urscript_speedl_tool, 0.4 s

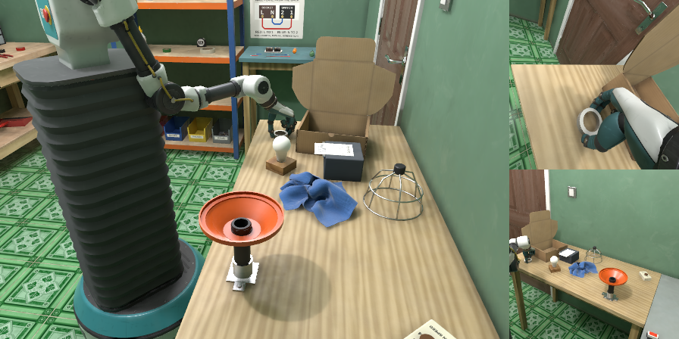R 90 558 1261, 1 100 0, 89 -1 46, 51, tips 15 13 124, 23 79 126, 7 79 126, -10 40 65, -22 39 59. Base. Camera 574, -1 49 87, 100 1 0

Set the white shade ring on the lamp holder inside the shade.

speedl(in_tool([-0.001, 0.000, -0.011, 0.00, 0.00, 0.00]), a=5)
rq_move(165)
set_thumb([0.001, 0.027, -0.005])
set_index([-0.002, -0.019, -0.003])
set_middle([0.000, -0.016, -0.005])
set_ring([0.000, 0.000, -0.009])
set_little([0.003, 0.003, -0.008])
set_base([0.000, 0.000, 0.000])
